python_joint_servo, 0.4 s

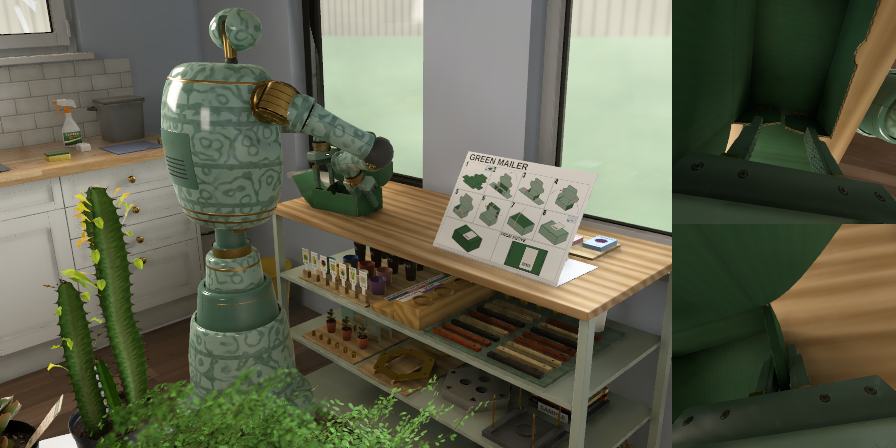R joints 61 35 -92 105 44 -84 104, 496 -134 36, 58 0 -82, 7 -100 4, 13. L joints 67 24 -79 94 98 -106 15, 451 72 82, 0 -6 -100, -100 -7 0, 58. Torso joints 360. Base. Camera -993 -1754 677, 60 74 -31, 77 -64 -4
right.servo_j([1.066, 0.607, -1.603, 1.837, 0.772, -1.466, 1.823])
right.gripper.move(0.013)
left.servo_j([1.165, 0.414, -1.380, 1.649, 1.710, -1.848, 0.269])
left.gripper.move(0.058)
torso.move(0.360)
base.move(0.000, 0.000, 0.000)

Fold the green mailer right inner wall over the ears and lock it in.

right.servo_j([1.046, 0.584, -1.610, 1.791, 0.735, -1.457, 1.829])
right.gripper.move(0.024)
left.servo_j([1.152, 0.409, -1.381, 1.633, 1.699, -1.834, 0.251])
left.gripper.move(0.059)
